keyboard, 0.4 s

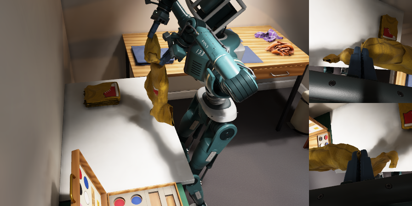R 2 603 1273, -44 81 -40, -29 30 91, 3. L 55 603 1029, -54 82 17, -13 -28 95, 2. Base. Camera 1100, 2 63 78, 100 -4 0

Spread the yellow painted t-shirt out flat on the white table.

R> x3 L> x1
